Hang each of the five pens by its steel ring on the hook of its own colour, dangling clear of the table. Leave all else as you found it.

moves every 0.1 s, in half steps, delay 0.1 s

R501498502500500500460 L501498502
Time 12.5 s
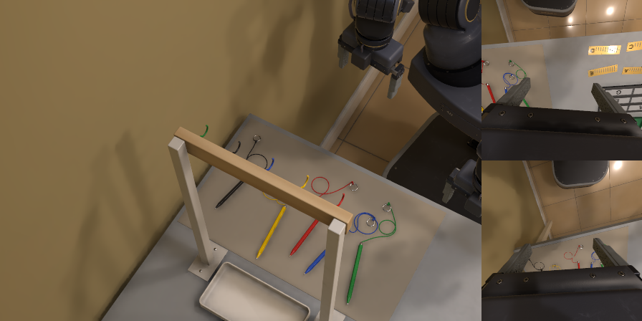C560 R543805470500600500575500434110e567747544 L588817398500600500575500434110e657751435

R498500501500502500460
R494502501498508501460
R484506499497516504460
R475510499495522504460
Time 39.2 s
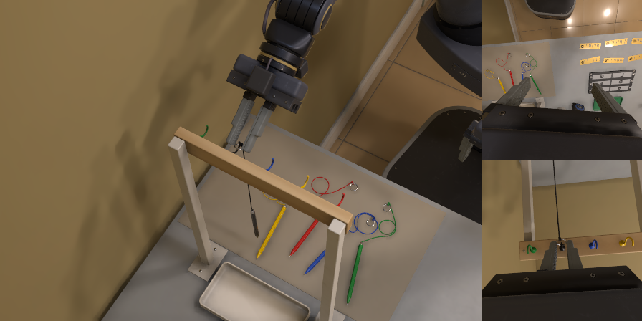C560 R482743394455550426585500448017e543728507 L588777398500600500575500434110e657711435

hold
hold
R501498502
hold
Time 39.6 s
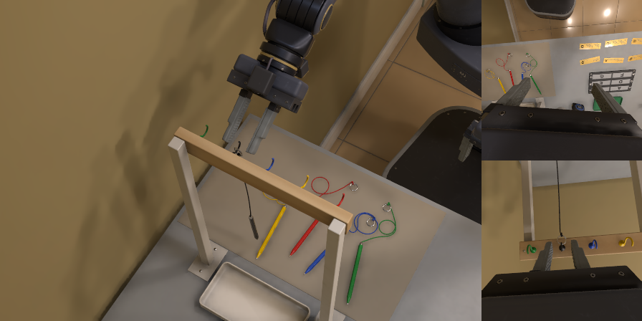C560 R483743395455550426585500448034e543727508 L588777398500600500575500434110e657711435

hold
hold
hold
hold
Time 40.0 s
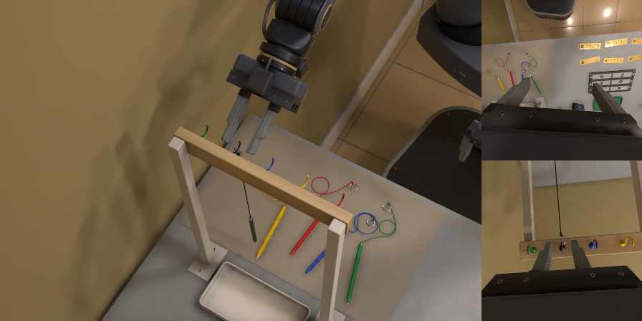C560 R482743395455550426585500448034e543728507 L588777398500600500575500434110e657711435

hold
hold
hold
hold
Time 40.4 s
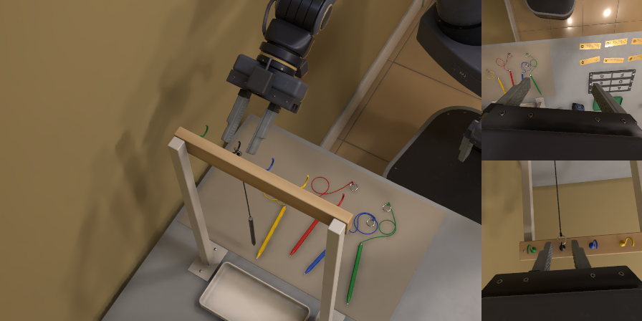C560 R482743395455550426585500448034e543728507 L588777398500600500575500434110e657711435

hold
hold
hold
hold
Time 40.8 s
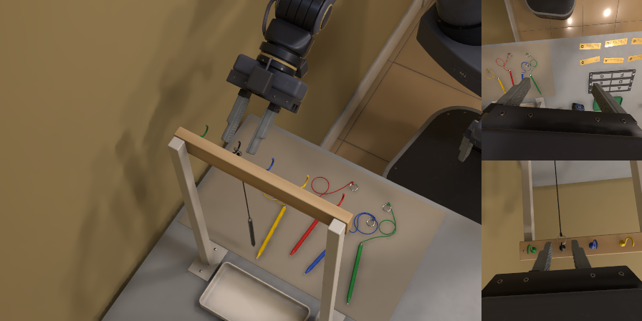C560 R482743395455550426585500448034e543728507 L588777398500600500575500434110e657711435

hold
hold
R508500512
R516506523500502500500
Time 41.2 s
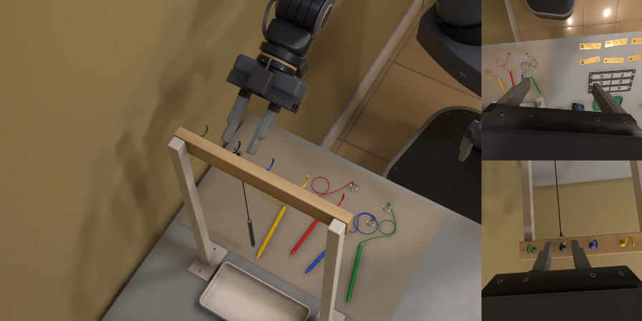C560 R483743395455550426585500448034e544727509 L588777398500600500575500434110e657711435

R522516536504508498500
R526530545508516494500
R529548550513524489500e528472520
R528562549514530488500
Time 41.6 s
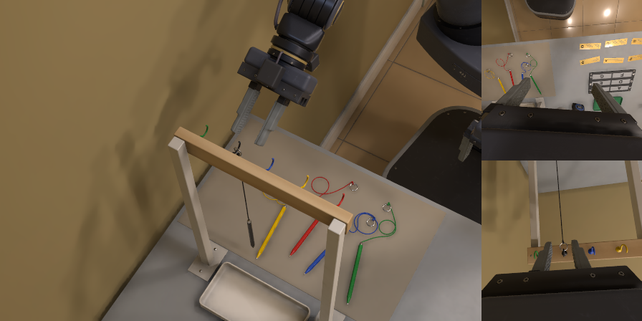C560 R486747402451553430582500443034e547721514 L588777398500600500575500434110e657711435

R524572549516532488500
R522572545515532486500
R518574542513532485500
R517578539513532485500
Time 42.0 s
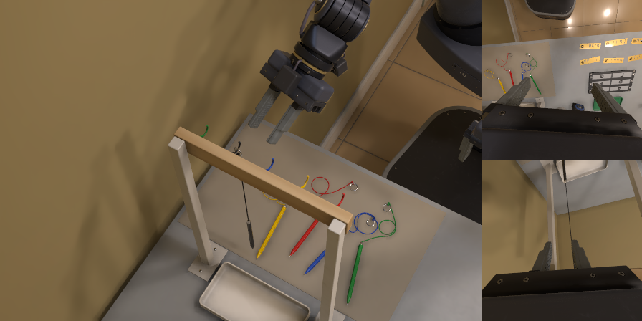C560 R492764413442566452564500423034e554717514 L588777398500600500575500434110e657711435

R516582537512534483500
R515580535510532484500
R514580533509532482500
R512584534508534480500
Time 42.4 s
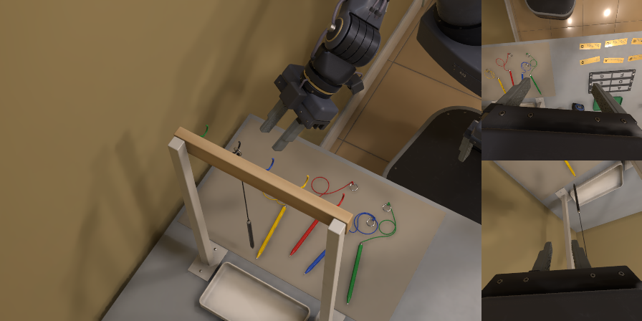C560 R495782421442576472543500410034e555718508 L588777398500600500575500434110e657711435

R511582532506532481500
R512582530505532482500e483526470
R510584529505532482500
R507584528504532480500
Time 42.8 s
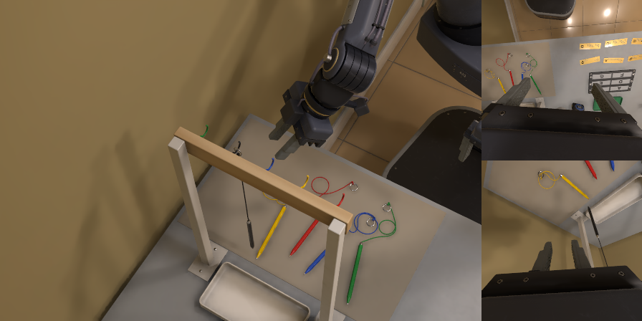C560 R497801427448585490519500402034e553723501 L588777398500600500575500434110e657711435

R507584528501532479500
R509582527499530480500
R506584526499532480500
R504584522499532480500
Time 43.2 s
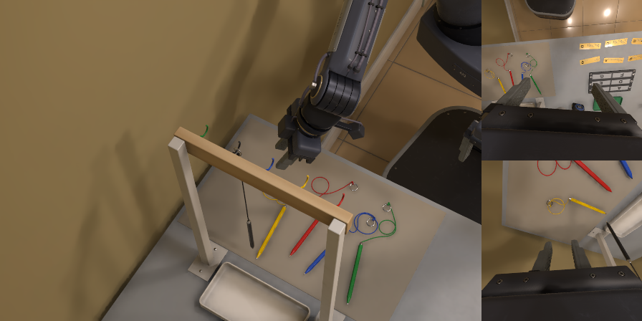C560 R499820433461592502494500400034e548731496 L588777398500600500575500434110e657711435

R502584521497532481500
R500584522496532482500
R500574518495526485500
R498564514494522487500e469542495
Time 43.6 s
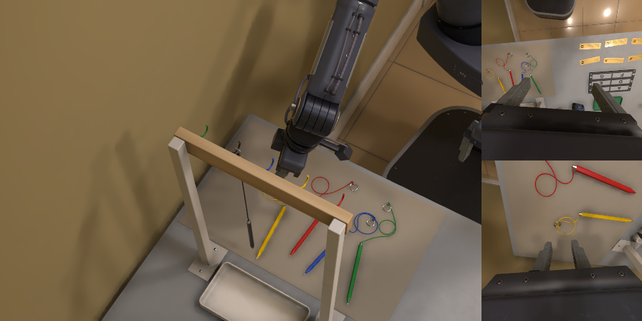C560 R498839437476597508470500405034e542741492 L588777397500600500575500434110e657711435

R497546508496512493500e477534498
R498530505
R501514502
hold
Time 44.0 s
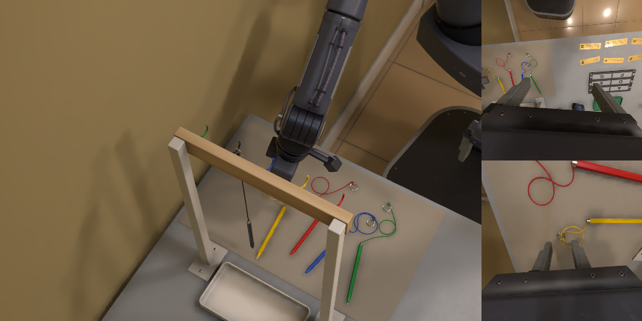C560 R498848439481598508463500407034e539745492 L588777398500600500575500434110e657711435

hold
R499504503500500500491
R497510504
R495516504
